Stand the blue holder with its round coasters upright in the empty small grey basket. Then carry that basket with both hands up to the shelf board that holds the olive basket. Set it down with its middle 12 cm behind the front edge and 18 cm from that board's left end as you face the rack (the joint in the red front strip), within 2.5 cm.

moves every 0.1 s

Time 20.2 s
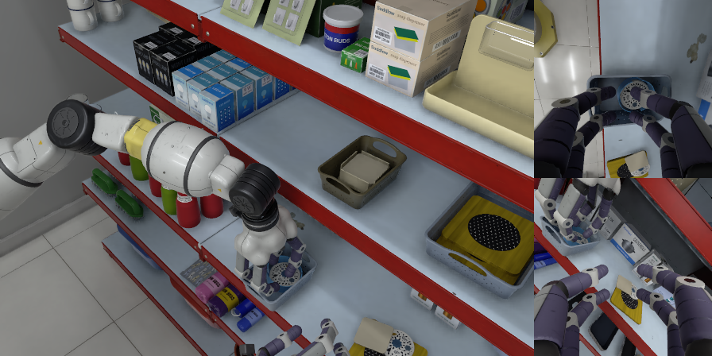C542 R526743389553529580571434477060t529457735i529542734m471542734r471457734e428718217 L503759449514598514569480570029t529527735i529473734m471473734r471527735e387674491

R499500503 L475467479515506492500t500506499i500495500m500494500r500506499
R499500506 L479475487517511497500t500516499i500485500m500484500r500516499
R499500508 L486488499519516504500t500515500r500515500
R499502510 L491499507520519509500
R498501511 L492501508520520510500e501497477
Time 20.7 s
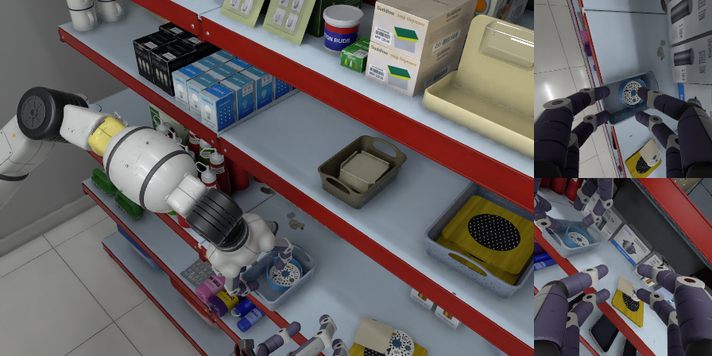C542 R526743393553530580572434477060t529457735i529542734m471542734r471457734e430718219 L495748446524589538581460543058t529542735i529459734m471458734r471542734e379660481

R497499513 L492499507519520510500e500496479
R497500515 L493499506519520510500i500499500
R497502517e507499510 L494501507520520509500
R496501517500499500500e507500510 L493500507519519508500
R495499519e508502511 L492499505519519508500
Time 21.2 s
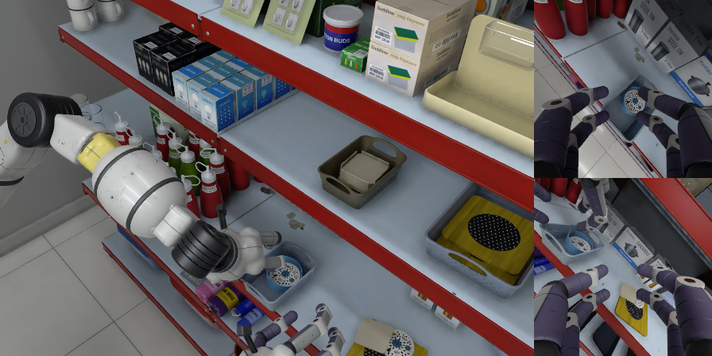C542 R524743400552530580572434478060t529457735i529542734m471542734r471457734e434719225 L491747450528577558595468497060t529543735i529457735m471457734r471543735e377657473

R496501520e510505514 L493500506519519509500
R496502521e510504515 L493502506519519509500
R495501522e510505515 L493500507519519508500
R495499521e509504514 L492499506519520508500
R496501520e509503515 L492500506519520509500
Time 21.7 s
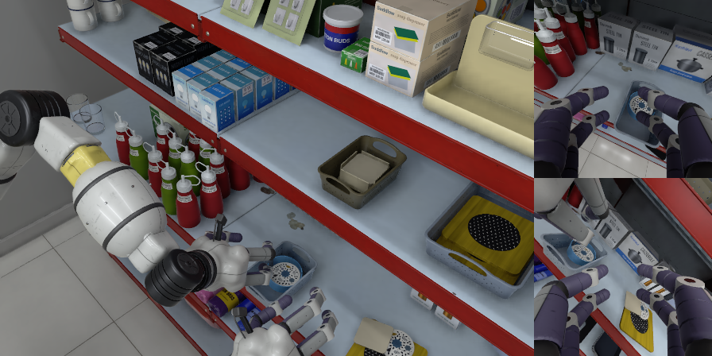C542 R522744411552530580572434478060t529457735i529542734m471542734r471457734e439720233 L488746454541559569589491455060t529543735i529457735m471457734r471543735e373652469

R497502519 L492501507519519509500e495496510
R496500518501499500500 L492500508518519508500e497498517
R496501516 L492501509518519508500
R497500514 L492499509518519508500
R497501512 L491499507519519509500
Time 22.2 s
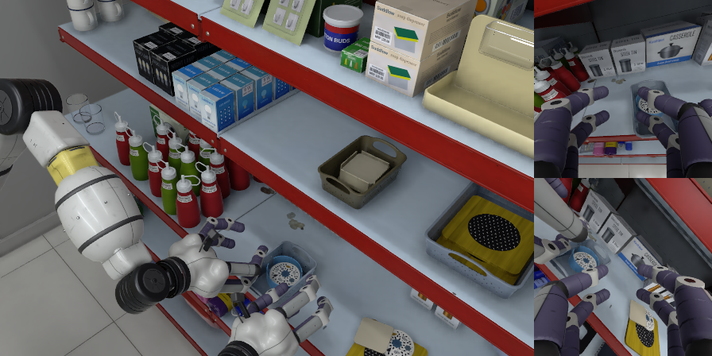C542 R520744420551530581572434478060t529457735i529542734m471542734r471457734e443721239 L485746458559543569566524429060t529543735i529457735m471457734r471543735e368647474

R498501511 L491500510518518509500e489492518
R498501509 L491500511518519509500e491497529
R498500508 L491500511517519508500e489496531
R498500506 L492500510516517507500e492500534
R499500504 L492499509514515506500e493502534
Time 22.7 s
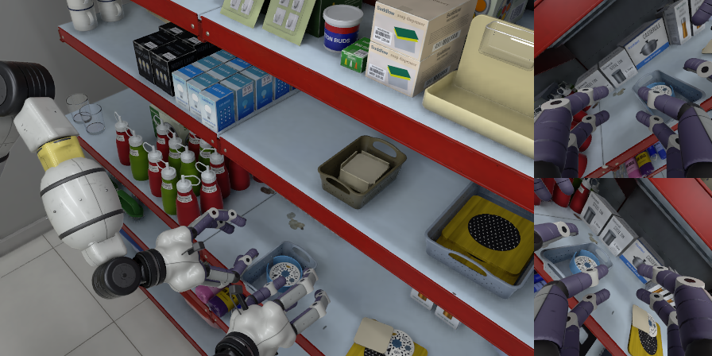C542 R519744424551530581572434478060t529457735i529542734m471542734r471457734e444722243 L481745462574532559537554424060t529543735i529457735m471457734r471543735e362644487

L494500508510510505500e495503529
L496499506507507503500e496503520
Le499503511
hold
L501500500500499500500
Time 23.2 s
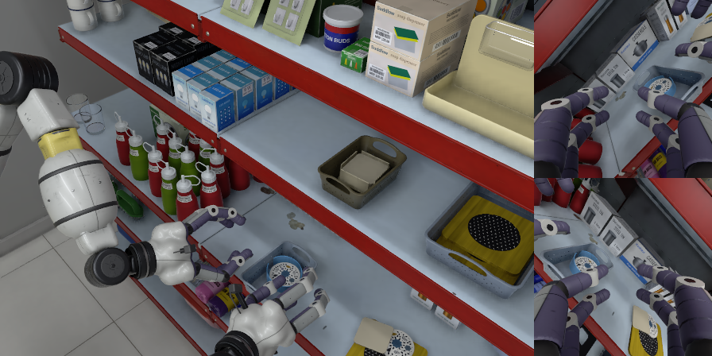C542 R519745425551529581572434478060t529457735i529542734m471542734r471457734e445723243 L479745464581530551522566428060t529543735i529457735m471457734r471543735e360646497

hold
R501500501 L501501501
R505503505 L505503505
R510506511 L511506510
R517510519 L519509517e513520524
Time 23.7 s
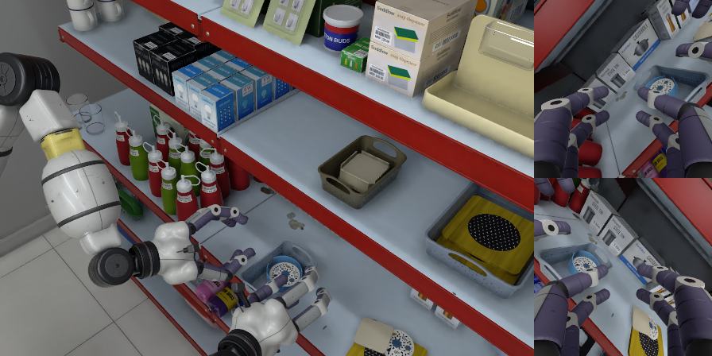C542 R520745426551530581572434478060t529457735i529542734m471542734r471457734e446723246 L481745465580530552522566428060t529543735i529457735m471457734r471543735e361647497

R522512525 L525512522e517529534
R526515528 L528515526e518536540
R525515528 L529515524e515533534
R522513526 L527513522
R518511524 L524511519
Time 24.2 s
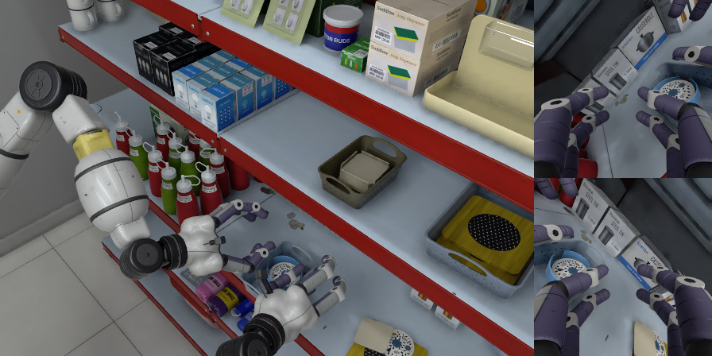C542 R532752441550530581573435479060t529457735i529542734m471542734r471457734e451725261 L495753478579530553522566428060t529543735i529457735m471457734r471543735e369662512

R513508519 L518508513
R509505514 L514505508
R504503511 L511503503
R499502508 L508501499
R496500507 L506500496
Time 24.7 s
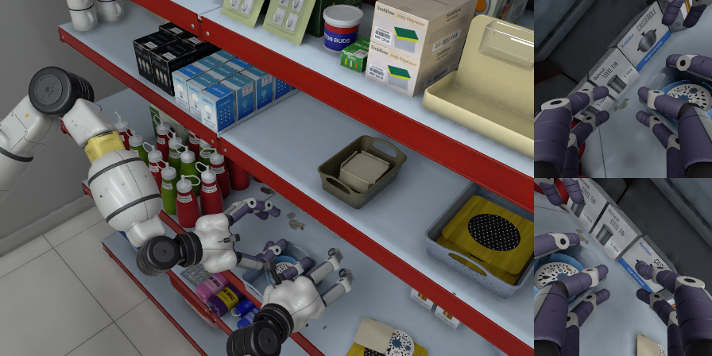C542 R536755448551530581572434479060t529457735i529542734m471542734r471457734e453727270 L502755481580530552522566428060t529543735i529457735m471457734r471543735e372666514

R496500505 L505500496
R497500504 L504500497
hold
Lr500503500
Rr500497500
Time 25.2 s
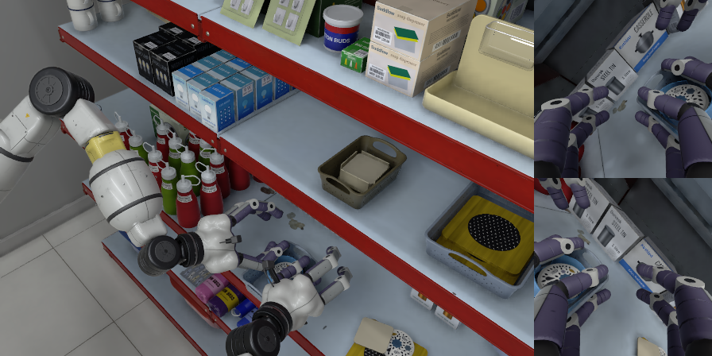C542 R535755449550530581572433480060t529457735i529542734m471542734r471459734e453727270 L504755481581530551520567429060t529543735i529457735m471457734r471540734e372666514

Lr500504500
Rr500496500 Lr500505500
Rr500496501
Rr500495501 Lr500505500
L501498498r500506501
R498496503 L502495497
R497491504e500496503 L503490496r500506501
R496487504r500495500 L503486496
R496486504 L502485497r500506500
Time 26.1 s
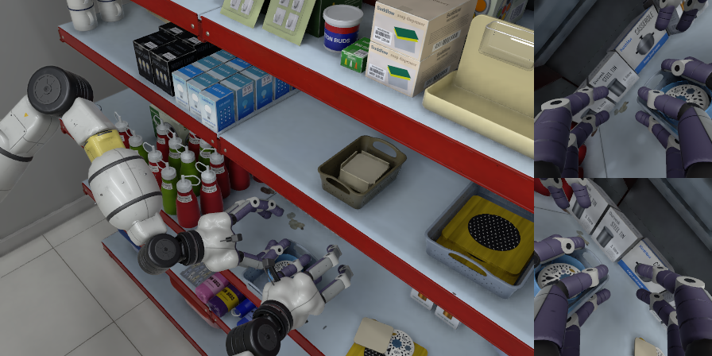C542 R536752449550529581571433480060t529457735i529542734m471542734r471459735e453724270 L504753481581530551520568429060t529543735i529457735m471457734r471541734e371665514

R496491504 Lr500507501
L502497497
R497499504r500494501 L502499497r500507501
hold
Rr500493501
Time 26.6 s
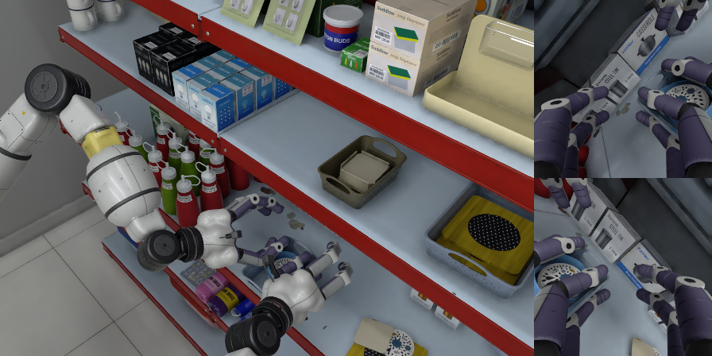C542 R535750449550530581571433480060t529457735i529542734m471542734r471458735e452722270 L504750481581530551520568429060t529543735i529457735m471457734r471542735e370664514

Lr500507500
hold
R493497501 L498497494
R488493497 L493493490
R480488491 L485488484r500507501e497489491
R474483487r500493500 L479482480r500507501e493485489
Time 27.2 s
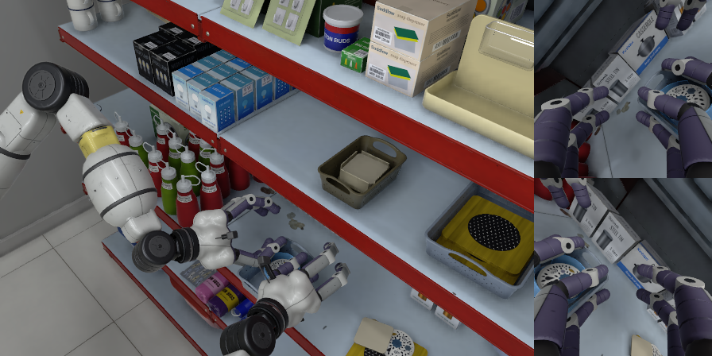C542 R533749448550530581571433480060t529457735i529542734m471542734r471458735e452722267 L502749479581530551520568429060t529543735i529457735m471457734r471543734e369662513

R468475484 L473475476e489481489
R465469483 L470469476498498499500e485479490
R464460486 L470461478r500507501e480476492
R465455489501501502500r500495501 L471455482e476476494
R470451495 L476452487e474477498
